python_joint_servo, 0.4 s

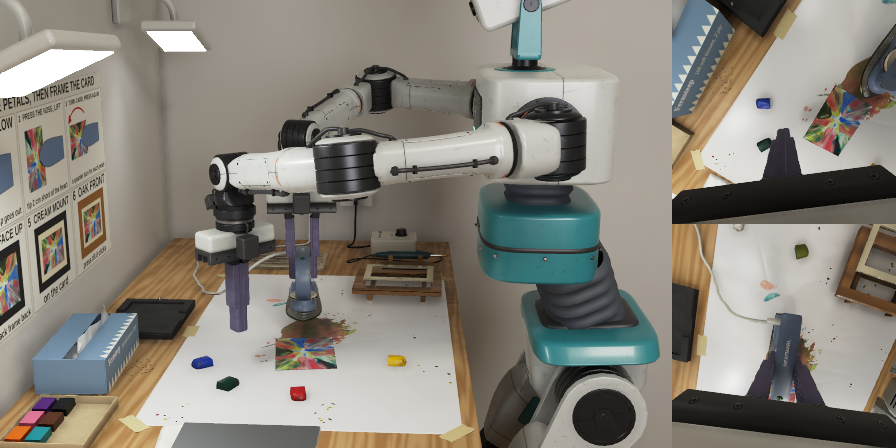R joints 94 26 -103 95 93 -79 -29, 462 -90 106, 0 0 -100, -99 -13 0, 29. L joints 88 26 -98 76 -90 80 7, 540 142 83, 0 0 -100, -69 -72 0, 0. Torso joints 334. Base. Camera 231 1567 617, 10 -97 -24, -100 -10 -1
right.servo_j([1.640, 0.446, -1.797, 1.660, 1.621, -1.371, -0.498])
right.gripper.move(0.029)
left.servo_j([1.528, 0.449, -1.718, 1.331, -1.568, 1.401, 0.118])
left.gripper.move(0.000)
torso.move(0.334)
base.move(0.000, 0.000, 0.000)

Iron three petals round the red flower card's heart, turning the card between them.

right.servo_j([1.610, 0.327, -1.842, 1.599, 1.602, -1.309, -0.436])
right.gripper.move(0.000)
left.servo_j([1.532, 0.450, -1.727, 1.335, -1.564, 1.393, 0.121])
torso.move(0.336)
